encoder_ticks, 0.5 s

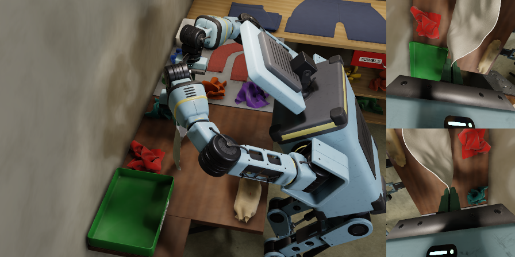R joints 146 20 -88 80 -66 100 -27, 526 -74 306, 1 9 -100, 100 0 1, 2. L joints 147 27 -90 83 -66 100 -31, 530 124 302, 1 -8 -100, -100 0 -1, 2. Torso joints 353. Base. Camera 260 1348 1387, 13 -74 -67, -98 -20 3
3713,2281,1048,2954,1297,3186,1739,2,3723,2357,1023,2989,1302,3189,1692,2,353,0,0,2048

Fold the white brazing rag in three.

3703,2277,1042,2959,1288,3178,1744,0,3715,2377,1018,3007,1290,3185,1685,0,353,0,0,2048
